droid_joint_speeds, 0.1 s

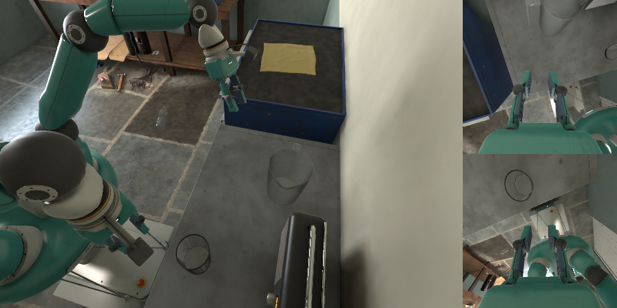R joints -30 34 62 -17 93 51, 502 -52 233, 2 1 -100, -36 -93 -2, 31. L joints 12 24 60 -2 71 -32, 595 361 222, 40 -20 -89, -30 -95 7, 31. Torso joints 512. Camera 722 -133 662, -17 57 -80, 96 26 -2

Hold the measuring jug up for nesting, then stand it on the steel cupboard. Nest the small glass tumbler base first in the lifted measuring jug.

[0.15, 0.17, 0.14, 0.00, -0.37, 0.39, 0.68, 0.07, 0.28, 0.18, 0.38, -0.91, -0.29, 0.67, 0.000]
